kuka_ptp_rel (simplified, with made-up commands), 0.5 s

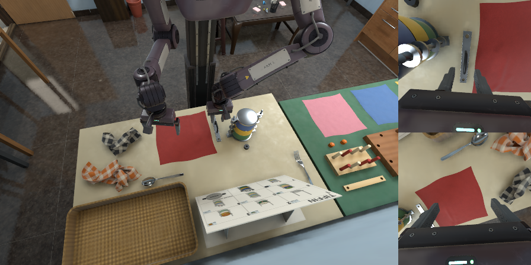R joints -15 -11 18 117 -30 -100 28, 355 -267 203, 0 0 -100, -32 -95 0, 110. L joints 52 11 -108 87 -61 -35 157, 277 -7 82, 0 0 -100, -9 -100 0, 40. Torso joints 944. Base. Camera 762 -223 844, -49 13 -86, 24 97 1

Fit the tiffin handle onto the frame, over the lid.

R: PTP_REL {A1 0.05, A2 -0.04, A3 0.05, A4 0.04, A5 0.00, A6 -0.08, A7 -0.06}
L: PTP_REL {A1 -2.16, A2 -1.71, A3 -2.08, A4 -5.92, A5 5.17, A6 0.92, A7 -4.47}
